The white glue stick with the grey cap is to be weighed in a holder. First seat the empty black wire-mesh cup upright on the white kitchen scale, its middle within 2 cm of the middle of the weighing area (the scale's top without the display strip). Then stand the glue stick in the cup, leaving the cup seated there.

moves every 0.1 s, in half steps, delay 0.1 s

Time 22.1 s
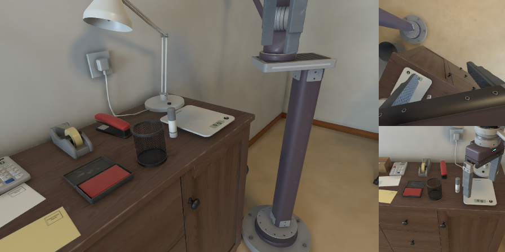C527 R544519380500600500508500400110e559430437

hold
R488504499
R468512499
R440522498
R417530496
R401536497500500502500
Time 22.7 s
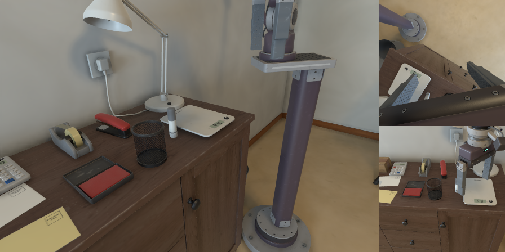C527 R536522380500600500508500400110e556431435

R397540496
R397542496
R395544496498500504500
R395544496
R399546495
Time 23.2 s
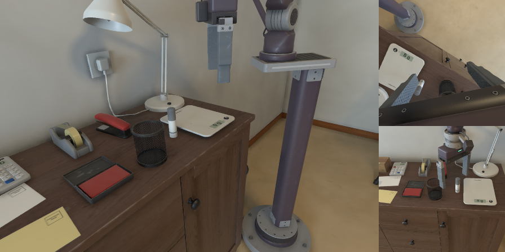C527 R510533379499600500508500400110e541440429

R399548495
R401550495500500504500
R401554495
R403556495498500504500
R413552496
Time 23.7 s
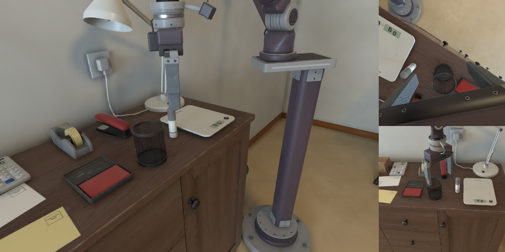C527 R484546378498600501508501400110e526456423

R425548497
R443540497
R462528498
R478516496
hold
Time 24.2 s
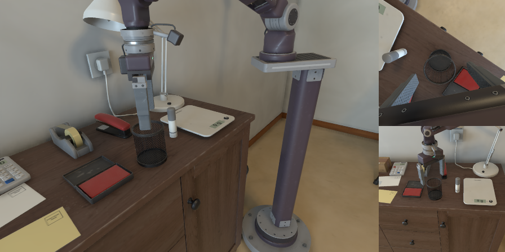C527 R470555378498600500508500400110e516473419

hold
hold
hold
R500502500
R500516504
R499534510
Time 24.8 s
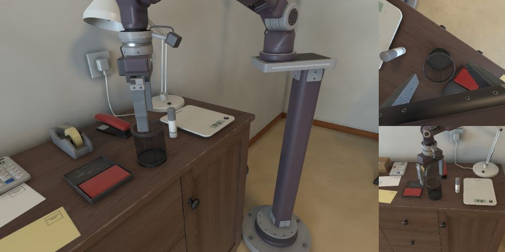C527 R468556377497600500508500400110e515474419

R499552510
R501560508e486520503
R500556504
R500542500
R500532500
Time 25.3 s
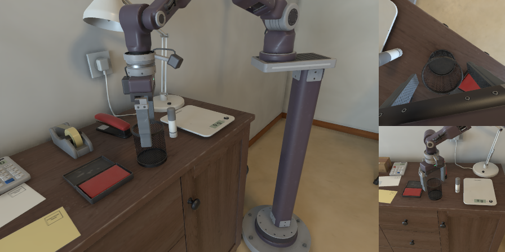C527 R468567379497600500508500400110e513478419

R500524500
hold
hold
R500500500
hold
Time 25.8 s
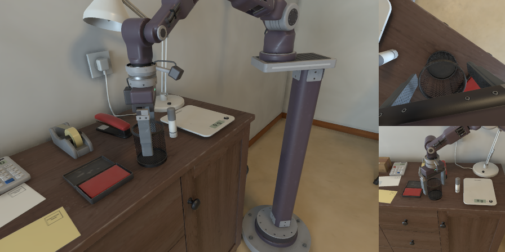C527 R468574379497600500508500400110e512481419

hold
R500500500500500500465
hold
hold
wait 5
R502488500500500500494
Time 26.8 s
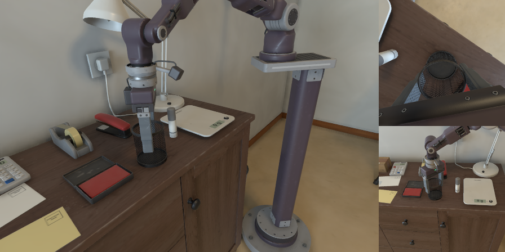C527 R468574379497600500508500400080e512481419

R504466502
R521444508
R548432520
R575442529
R594466537
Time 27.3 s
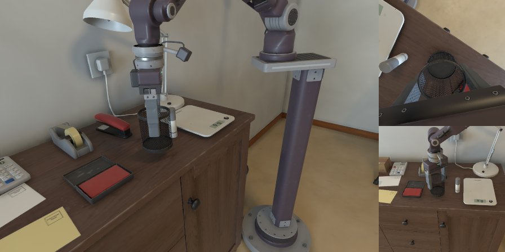C527 R473564381496600499508500400079e516470421

R601488551
R598498563
R584498579
R561500595
R534500607e515458551
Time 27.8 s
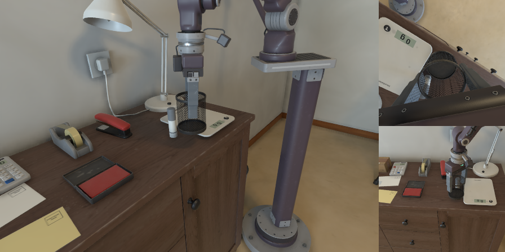C527 R496560395496600499508499400079e530449428

R511500614e499470558
R495502615e491478559
R486504612e487486557
R485512598e484494546
R487520580e481504530
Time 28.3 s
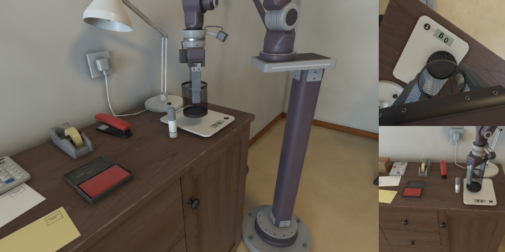C527 R499560426497600499508499400079e530441442

R491526553e481510512
R497526528e484512498
R499520510
hold
hold
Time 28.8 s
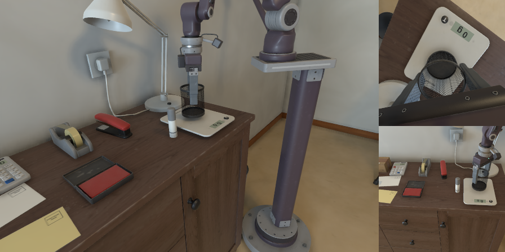C527 R497566435497600500508500400079e526443446

R500498500
hold
R500500500
R500504500
R500508500
R500510500
R500512500
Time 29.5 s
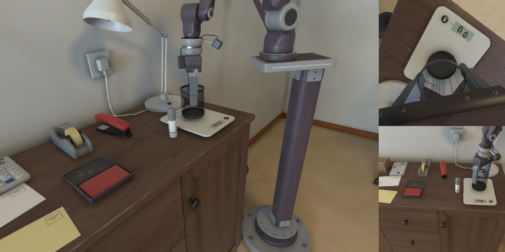C527 R497567435497600500508500400079e525444445

R500510500
R500508500
hold
R500504500
R500500500
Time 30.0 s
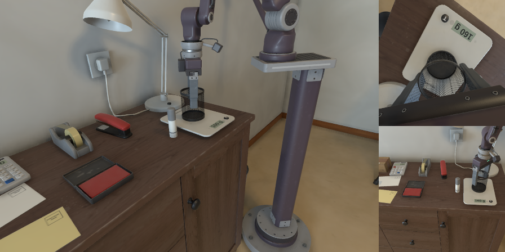C527 R497569435497600500508500400079e524445443

hold
hold
hold
hold
hold
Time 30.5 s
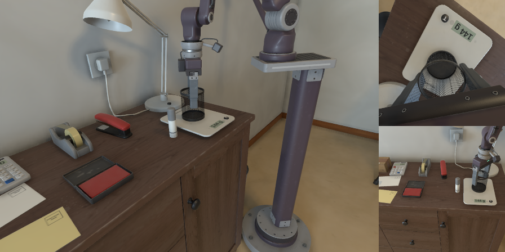C527 R497569435497600500508500400079e524445443

R500500500500500500527
hold
hold
hold
hold
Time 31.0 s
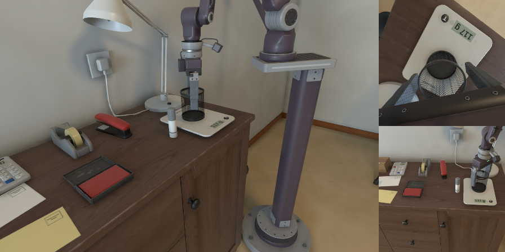C527 R497569435497600500508500400103e524445443

hold
R500488500
R500468500
R498440498
R498414496
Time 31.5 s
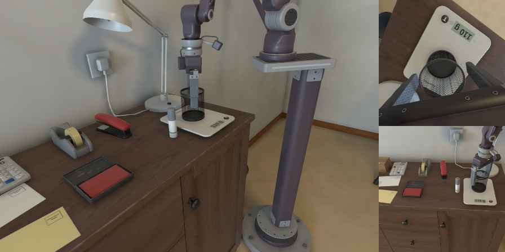C527 R497566435497600500508500400106e526443445

R488412479
R469434449500500498500
R453468424502500496500
R446502413
R448524416500500496500
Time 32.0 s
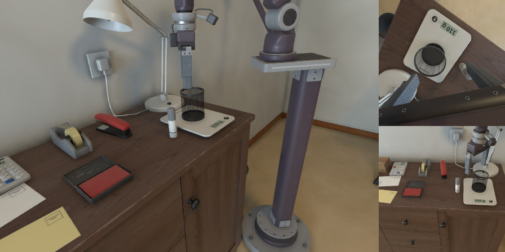C527 R492549426498600500507500400106e531438450

R457534428
R467532445
R476526462
R486518479
R493508491
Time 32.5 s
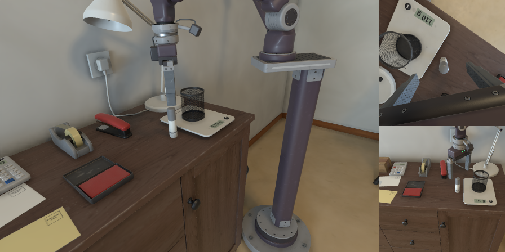C527 R482556410500600501507501400106e520450440

hold
R500500500500500500500
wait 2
R500522502500500500460
R499542506500500500460
R499552506500500500460
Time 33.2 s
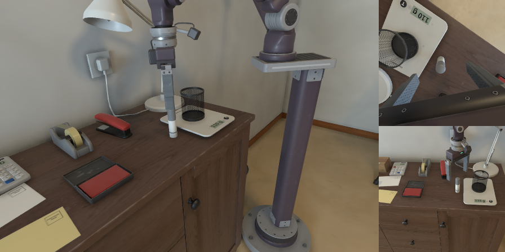C527 R481558409500600500507500400106e519452439

R498548504
R500540500500500500469
R500530500
R500516500
hold
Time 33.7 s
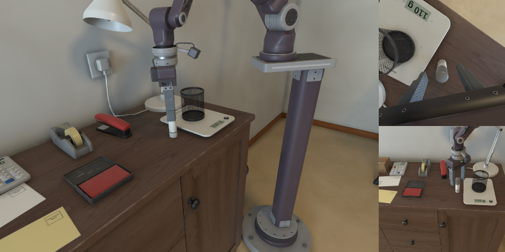C527 R481569410500600500507500400066e515458436

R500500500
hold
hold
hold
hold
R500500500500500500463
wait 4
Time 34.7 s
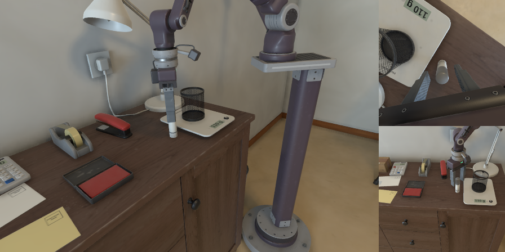C527 R481570410500600500507500400050e515458436

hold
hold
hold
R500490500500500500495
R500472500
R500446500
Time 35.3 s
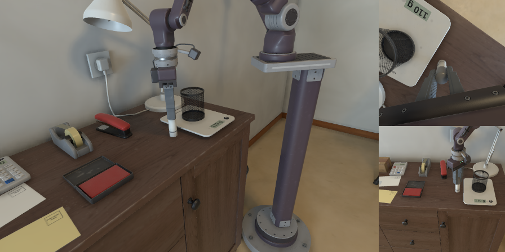C527 R481569410500600500507500400024e515458436

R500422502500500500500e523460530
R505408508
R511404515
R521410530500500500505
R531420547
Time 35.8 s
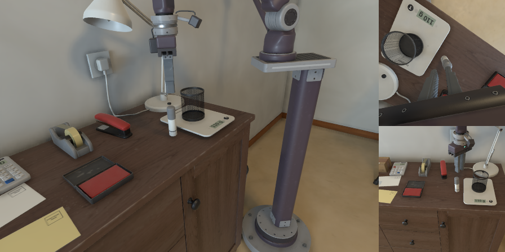C527 R482548412499600500507500400019e522447443

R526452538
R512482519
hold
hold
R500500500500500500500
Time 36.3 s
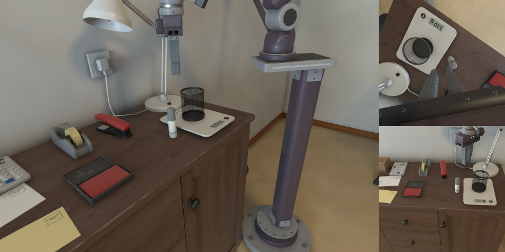C527 R486539418499600500507500400020e530439449

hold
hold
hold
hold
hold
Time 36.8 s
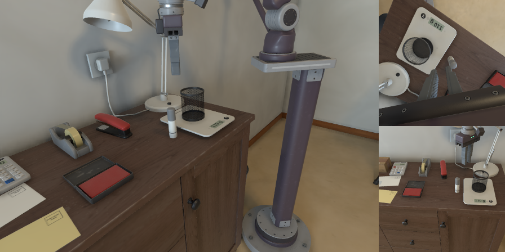C527 R486539418499600500507500400020e530439449

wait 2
R495518492500500500536
R488540483
R481566472
R477582466500500500500
R481588468
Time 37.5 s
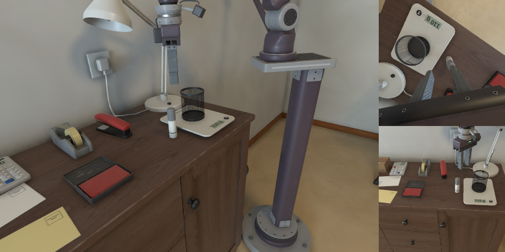C527 R484545416499600500507500400039e525443445

R486586477500500500500
R493572487
R495556494
R498538498
R500528500
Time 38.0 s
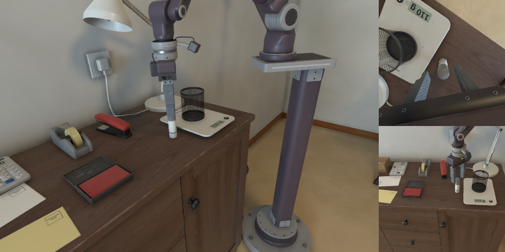C527 R481565410500600501507501400056e516456437

R500516500
R500506500
hold
hold
R500500500500500500464
hold
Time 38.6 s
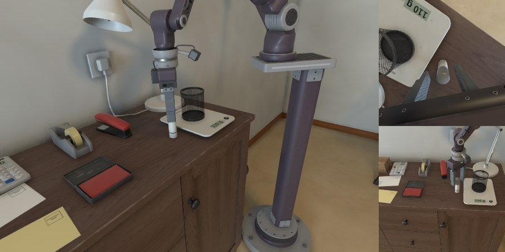C527 R481570410500600500507500400056e515458436

hold
hold
hold
hold
R500490500500500500495
R500472500
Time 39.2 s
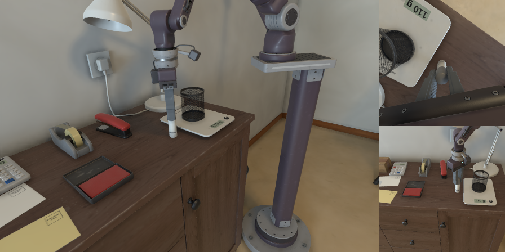C527 R481570410500600500507500400024e515458436

R500446500
R502422502
R505406506
R511404515
R519408530
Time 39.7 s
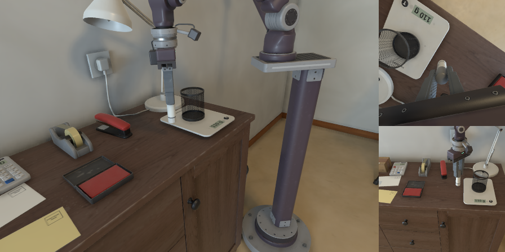C527 R481555411499600500507500400024e521449440

R533420547
R542438562e551448553
R549458574
R549476574
R544490566
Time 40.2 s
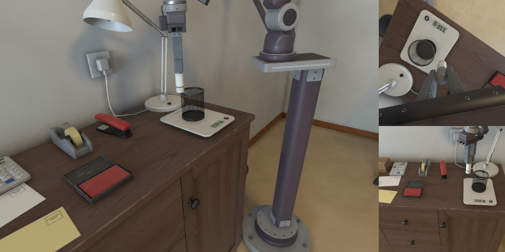C527 R489537423499600500507500400024e534436452

R535500551
R523504536
R514504523
hold
hold
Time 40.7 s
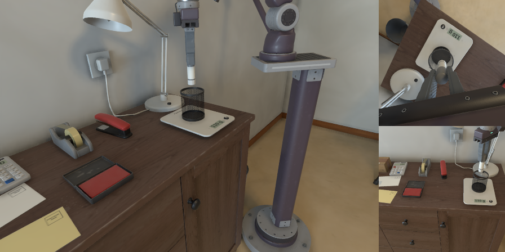C527 R497536435500600500507500400024e542431458

hold
R502522502
R502550504
R502580504
R502596502
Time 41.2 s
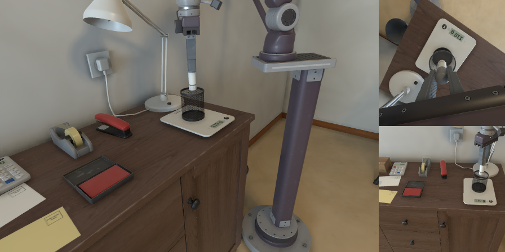C527 R498543436500600500507500400024e539432457

R502592500
R500576500
R500554502
R500534500
R500520500
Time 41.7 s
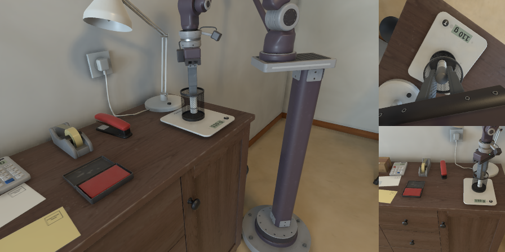C527 R498562436500600500507500400024e527441449

R500514500
R500508500
hold
hold
R500502500500500500512
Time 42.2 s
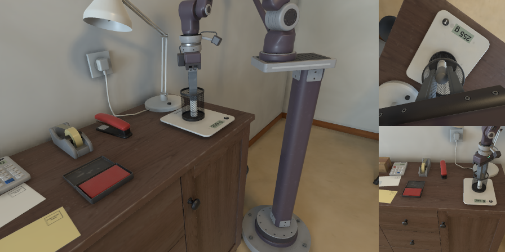C527 R498565436500600500507500400024e526443447

hold
hold
hold
hold
hold
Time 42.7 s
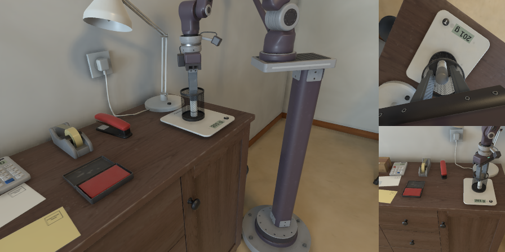C527 R498565436500600500507500400036e525443447

R500488500
R500466500
R500440500
R500416500
R500408500
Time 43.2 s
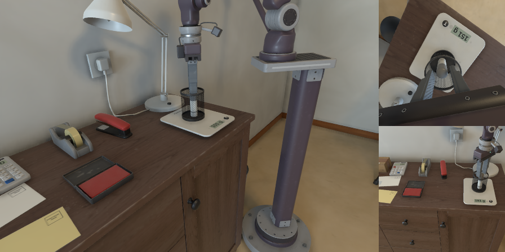C527 R498559436500600500507500400036e529439450

R500414500
R500432500
R500452500
R500470500
hold
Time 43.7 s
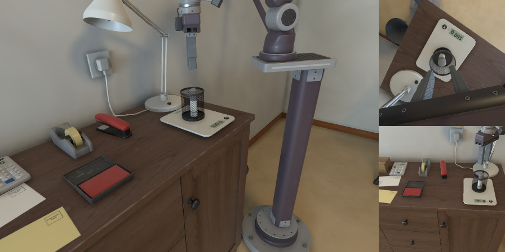C527 R498538436500600500507500400036e541431457

hold
hold
hold
hold
hold
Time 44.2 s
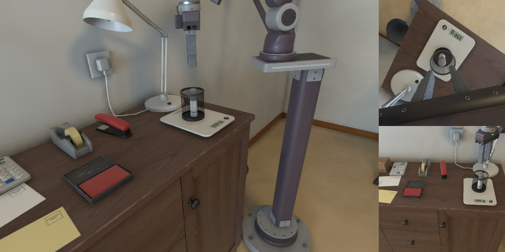C527 R498538436500600500507500400036e541431458

hold
hold
hold
hold
hold
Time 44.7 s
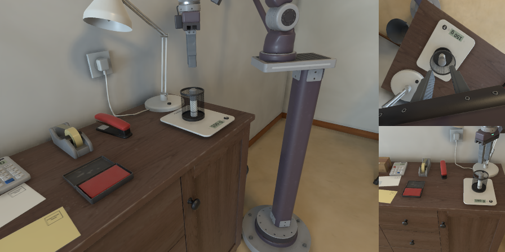C527 R498538436500600500507500400036e541431458

done
